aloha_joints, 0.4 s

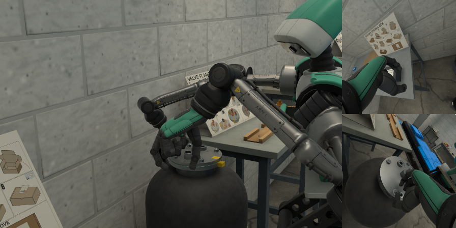R joints 98 10 -110 46 -76 114 -1, 539 -156 40, -1 0 -100, -81 -58 1, 13, tips 18 27 106, 18 66 108, 6 44 74, -10 41 66, -21 39 58. L joints 136 114 -97 137 81 -91 31, 339 399 231, 0 -1 -100, -99 -17 1, 44, tips 15 -17 125, 24 -76 125, 6 -77 125, -10 -40 66, -22 -39 60. Torso joints 250. Base. Camera 78 1192 567, 32 -91 -26, -95 -32 -3
[2.382, 1.985, -1.686, 2.390, 1.421, -1.584, 0.548, 0.46, 0.015, -0.017, 0.125, 0.024, -0.076, 0.125, 0.006, -0.077, 0.125, -0.010, -0.040, 0.066, -0.022, -0.039, 0.060, 1.705, 0.170, -1.921, 0.809, -1.319, 1.983, -0.018, 0.13, 0.018, 0.027, 0.106, 0.018, 0.066, 0.108, 0.006, 0.044, 0.074, -0.010, 0.041, 0.066, -0.021, 0.039, 0.058, 0.250, 0.000, 0.000, 0.000]

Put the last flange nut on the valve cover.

[2.384, 1.984, -1.683, 2.390, 1.424, -1.587, 0.549, 0.46, 0.015, -0.017, 0.125, 0.024, -0.076, 0.125, 0.006, -0.077, 0.125, -0.010, -0.040, 0.067, -0.021, -0.040, 0.059, 1.868, 0.303, -2.060, 1.335, -1.605, 1.768, -0.501, 0.14, 0.018, 0.027, 0.106, 0.018, 0.066, 0.108, 0.006, 0.044, 0.074, -0.010, 0.040, 0.066, -0.021, 0.039, 0.059, 0.249, 0.000, 0.000, 0.000]
